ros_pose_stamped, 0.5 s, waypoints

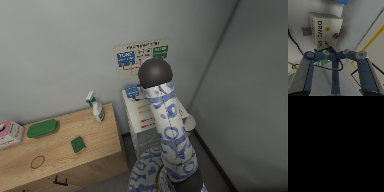R 689 -17 93, 64 -16 -75, 73 -16 66, 1, tips 0 -7 131, 9 3 133, -8 3 133. Base. Head -9 48. Camera 18 139 693, 66 -10 -74, -16 -99 0
pose: {position: {x: 0.6893, y: -0.0172, z: 0.0931}, orientation: {x: 0.730, y: 0.584, z: 0.215, w: 0.283}}
gripper: {position: 0.0009}
thumb: {thumb_x: 0.0000, thumb_y: -0.0075, thumb_z: 0.1307}
index: {index_x: 0.0087, index_y: 0.0031, index_z: 0.1330}
middle: {middle_x: -0.0082, middle_y: 0.0027, middle_z: 0.1330}
base: {forward: 0.0000, left: 0.0000, turn_left: 0.000}
head: {pan: -0.156, tilt: 0.840}

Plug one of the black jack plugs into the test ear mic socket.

pose: {position: {x: 0.6889, y: -0.0164, z: 0.0892}, orientation: {x: 0.730, y: 0.583, z: 0.215, w: 0.284}}
gripper: {position: 0.0000}
thumb: {thumb_x: 0.0000, thumb_y: -0.0031, thumb_z: 0.1279}
index: {index_x: -0.0033, index_y: -0.0021, index_z: 0.1241}
middle: {middle_x: 0.0028, middle_y: -0.0020, middle_z: 0.1240}
base: {forward: -0.0001, left: -0.0001, turn_left: 0.000}
head: {pan: -0.159, tilt: 0.839}
